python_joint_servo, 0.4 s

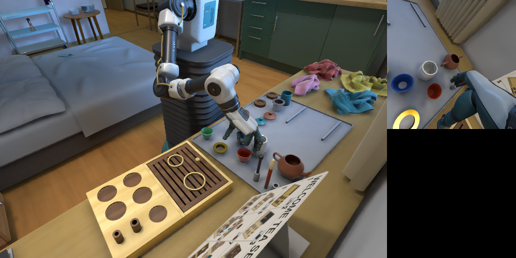R joints 27 35 100 39 -88 -10, 525 -397 115, -9 -9 -99, 96 26 -11, 92, tips 15 -7 125, 23 100 126, 6 100 125, -10 40 66, -22 39 60. Torso joints 261. Base. Camera 776 -908 631, -52 57 -63, 76 65 -4
arm.servo_j([0.465, 0.611, 1.752, 0.687, -1.540, -0.167])
arm.gripper.move(0.092)
arm.move_thumb(0.015, -0.007, 0.125)
arm.move_index(0.023, 0.100, 0.126)
arm.move_middle(0.006, 0.100, 0.125)
arm.move_ring(-0.010, 0.040, 0.066)
arm.move_little(-0.022, 0.039, 0.060)
torso.move(0.261)
base.move(0.000, 0.000, 0.000)

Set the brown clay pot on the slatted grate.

arm.servo_j([0.576, 0.390, 1.668, 0.320, -1.571, 0.054])
arm.move_index(0.024, 0.100, 0.126)
arm.move_little(-0.021, 0.039, 0.060)
